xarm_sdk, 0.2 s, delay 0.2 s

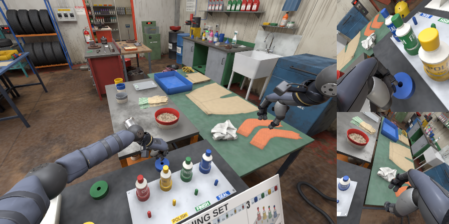R 537 -343 1221, 1 0 -100, 100 4 1, 32, tips 15 23 124, 24 71 126, 6 71 125, -10 41 66, -22 40 59. L 612 37 914, -1 1 -100, -32 95 1, 0, tips 21 -44 80, 17 -48 125, 6 -44 74, -10 -40 67, -22 -39 59. Base. Head 0 35. Camera 138 0 1539, 82 0 -57, 0 -100 0
right.set_servo_cartesian([537.2, -343.3, 1221.1, 179.5, -0.1, 92.4])
right.set_gripper_position(287)
right.move_thumb(15.4, 23.3, 124.4)
right.move_index(23.8, 70.7, 125.5)
right.move_middle(6.3, 70.7, 124.9)
right.move_ring(-9.8, 40.7, 65.6)
right.move_little(-21.6, 39.5, 59.5)
left.set_servo_cartesian([612.0, 36.5, 914.3, 179.3, -0.3, -161.4])
left.set_gripper_position(0)
left.move_thumb(20.7, -43.7, 80.3)
left.move_index(17.1, -48.2, 124.6)
left.move_middle(5.8, -43.9, 74.3)
left.move_ring(-10.3, -40.0, 66.5)
left.move_little(-22.1, -38.9, 59.5)
base.move(0.0, 0.0, 0.0)
head.move(0.0, 35.1)

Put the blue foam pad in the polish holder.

right.set_gripper_position(288)
right.move_thumb(15.5, 24.0, 124.5)
right.move_index(23.7, 70.7, 125.5)
right.move_little(-21.6, 39.6, 59.3)
left.set_servo_cartesian([612.0, 36.7, 914.3, 179.3, -0.3, -161.3])
left.set_gripper_position(500)
left.move_thumb(16.0, -2.5, 124.2)
left.move_index(20.6, -97.9, 126.5)
left.move_middle(5.4, -81.7, 121.1)
left.move_ring(-10.3, -40.0, 66.4)
left.move_little(-22.1, -38.9, 59.4)
head.move(0.1, 35.1)
